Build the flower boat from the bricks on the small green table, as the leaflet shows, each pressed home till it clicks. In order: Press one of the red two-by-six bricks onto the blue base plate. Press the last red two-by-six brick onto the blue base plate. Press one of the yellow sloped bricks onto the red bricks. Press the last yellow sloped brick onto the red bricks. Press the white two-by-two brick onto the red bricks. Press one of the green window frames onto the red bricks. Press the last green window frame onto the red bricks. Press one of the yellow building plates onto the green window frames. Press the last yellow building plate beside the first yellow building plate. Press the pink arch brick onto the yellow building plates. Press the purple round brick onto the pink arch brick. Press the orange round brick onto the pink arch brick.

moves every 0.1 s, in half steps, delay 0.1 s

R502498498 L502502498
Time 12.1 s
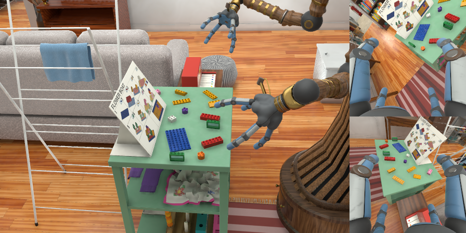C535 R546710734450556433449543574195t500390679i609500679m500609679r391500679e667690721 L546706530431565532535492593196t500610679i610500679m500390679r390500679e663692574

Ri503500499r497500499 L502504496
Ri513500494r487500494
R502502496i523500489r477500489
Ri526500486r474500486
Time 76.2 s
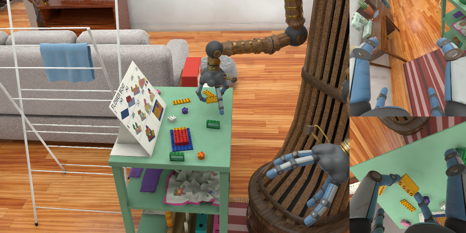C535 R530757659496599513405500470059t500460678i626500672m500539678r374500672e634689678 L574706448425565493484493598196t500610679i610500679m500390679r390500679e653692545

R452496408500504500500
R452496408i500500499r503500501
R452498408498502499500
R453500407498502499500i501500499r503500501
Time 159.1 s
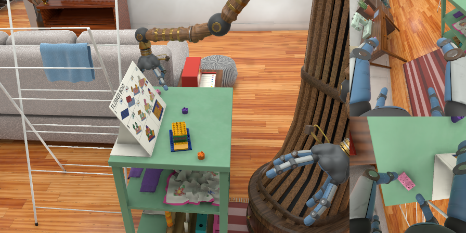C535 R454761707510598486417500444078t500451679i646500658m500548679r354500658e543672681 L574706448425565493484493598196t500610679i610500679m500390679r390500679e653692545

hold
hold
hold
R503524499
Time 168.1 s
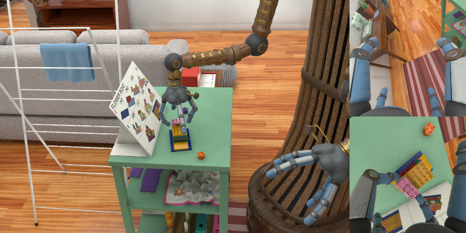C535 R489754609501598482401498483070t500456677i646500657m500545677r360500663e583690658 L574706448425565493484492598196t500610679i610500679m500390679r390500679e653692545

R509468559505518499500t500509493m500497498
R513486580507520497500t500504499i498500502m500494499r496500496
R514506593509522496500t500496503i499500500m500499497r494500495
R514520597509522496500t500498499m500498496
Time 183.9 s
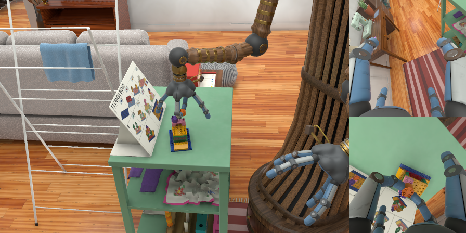C535 R494745610500600500472500404027t500477662i619500676m500523662r384500677e583689657 L574706448425565493484492598196t500610679i610500679m500390679r390500679e653692545

R499506497
hold
hold
R498518496500498500500
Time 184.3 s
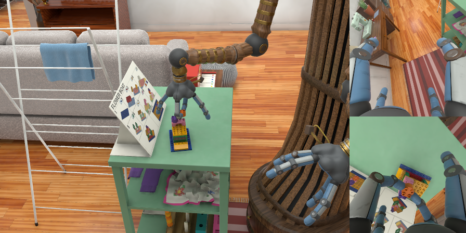C535 R494745610500600500472500404027t500477662i619500676m500523662r384500677e583689657 L574706448425565493484493598196t500610679i610500679m500390679r390500679e654692545

R496530495
R494528494
R493520496
R495514497
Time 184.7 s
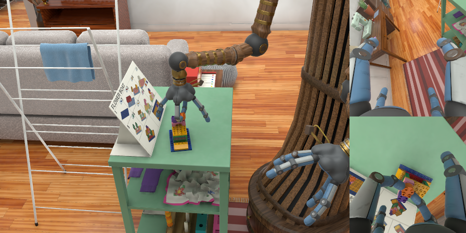C535 R493750609500600500473500404027t500477662i619500676m500523662r384500677e583689657 L574706448425565493484492598196t500610679i610500679m500390679r390500679e654692545

R498512499
R499510497
R499508497
hold
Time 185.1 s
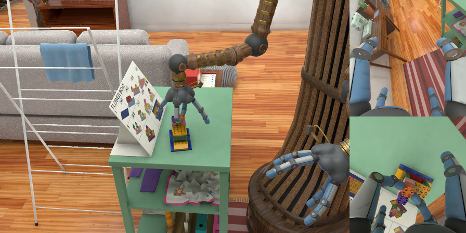C535 R493751609500600500473500404027t500477662i619500676m500523662r384500677e583689657 L574706448425565493484493598196t500610679i610500679m500390679r390500679e654692545

R499508497
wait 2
Rt500506497i500500499m500491495r498500499
Rt500511493i502500499m500484489r495500498
R499510497t500515490i501500499m500478484r497500499
R499514497i499500500r499500500
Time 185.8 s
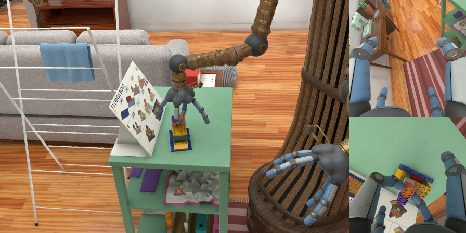C535 R493752610500600500473500404026t500478661i620500675m500523661r382500676e583689657 L574706448425565493484492598196t500610679i610500679m500390679r390500679e653692545

R499518497i497500501r502500501
R499520497i497500501r503500501
R499520497
R499524497
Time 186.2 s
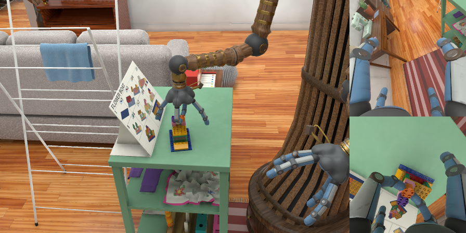C535 R493753610500600500473500404026t500478661i617500676m500523661r383500677e583689657 L574706448425565493484492598196t500610679i610500679m500390679r390500679e653692545

hold
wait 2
R499512497t500508496m500488494
R499506497t500500501m500499500
R499504497t500499500m500501500
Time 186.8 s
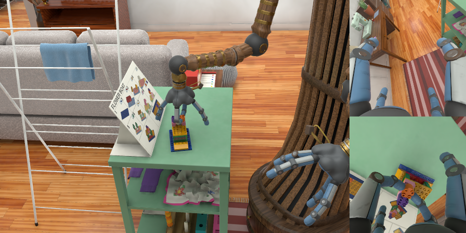C535 R493753610500600500473500404026t500478661i616500676m500523660r384500677e583689657 L574706448425565493484492598196t500610679i610500679m500390679r390500679e653692545

Rt500498500m500502500
Rt500498499m500502500
Rt500497500m500502500
Rt500497500m500502500
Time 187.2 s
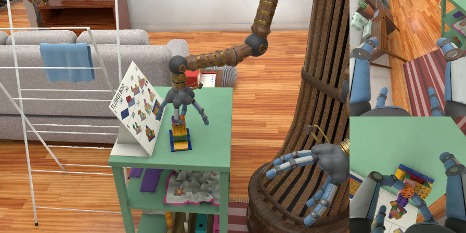C535 R493753609500600500473500404030t500475661i616500676m500525661r384500677e583689657 L574706448425565493484493598196t500610679i610500679m500390679r390500679e653692545

Rt500499500
Rt500498501i514500493m500502501r486500492
R499500497t500496501i517500491m500504501r483500491
R501486498499500502500t500492505i517500490m500510507r483500490
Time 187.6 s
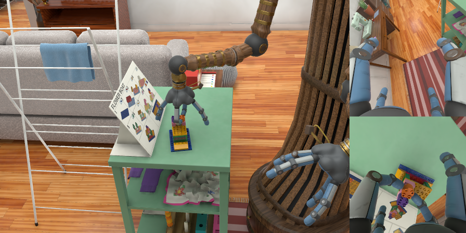C535 R493753609500600500473500404035t500473661i619500676m500527661r382500676e583689657 L574706448425565493484493598196t500610679i610500679m500390679r390500679e653692545

R507468500496500507500t500488510i516500489m500512510r485500490
R523460509492500516500i513500490r487500490
R538460518487500525500t500493506i510500492r489500492
R549464523485500528500t500499501
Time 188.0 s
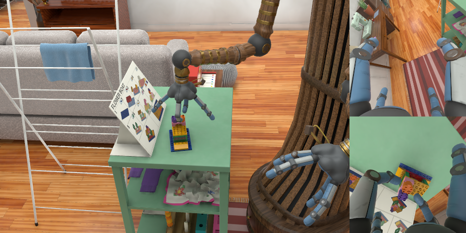C535 R495747611493600497473495404058t500461670i640500662m500538670r361500663e589691659 L574706448425565493484492598196t500610679i610500679m500390679r390500679e654692545

R553466525485500528500t500501499
R552470526485500528500r499500499
R550472525484500530500t500502498i501500499
R551472524486500531500t500500499e646476544
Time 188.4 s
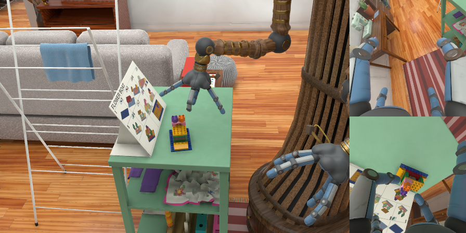C535 R506738616472595485477478405059t500461671i645500658m500539671r354500658e615692670 L574706448424565493484492598196t500610679i610500679m500390679r390500679e653692545

R553470525486500531500t500499500
R555472526484502530500
R556472524484500530500
R551474524485500528500
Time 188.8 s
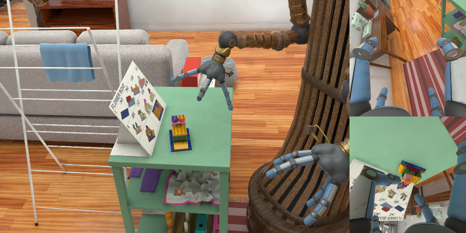C535 R517730622452584475483463409060t500460670i646500658m500539671r354500657e644686679 L574706448425565493484492598196t500610679i610500679m500390679r390500679e653692545

R547478523486500527500
R535492516488500523500
R521504508492500516500
R510514503497500510500
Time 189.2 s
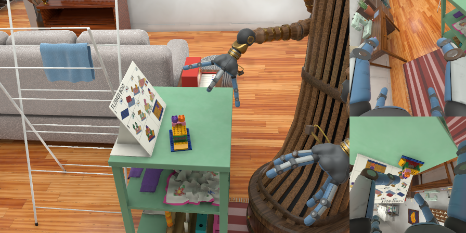C535 R527725627437570467492451413060t500460671i646500657m500539671r354500657e666675687 L574706448425565493484492598196t500610679i610500679m500390679r390500679e653692545

R503516499
R500512496
hold
hold
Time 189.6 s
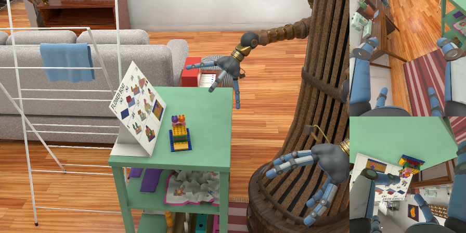C535 R528727628434567466494449414060t500460671i646500657m500539671r354500657e669672689 L574706448425565493484492598196t500610679i610500679m500390679r390500679e653692545

hold
hold
hold
hold
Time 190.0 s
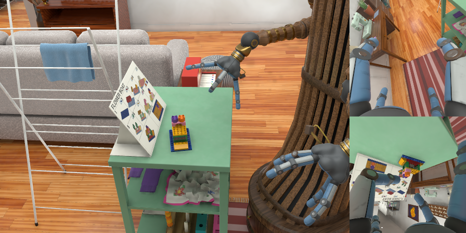C535 R528727628434567466494449414060t500460671i646500657m500539671r354500657e669672689 L574706448425565493484493598196t500610679i610500679m500390679r390500679e653692545

hold
hold
hold
hold
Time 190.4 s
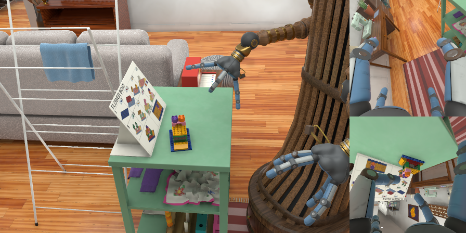C535 R528727628434567466494449414060t500460671i646500657m500539671r354500657e669672689 L574706448425565493484492598196t500610679i610500679m500390679r390500679e653692545

done
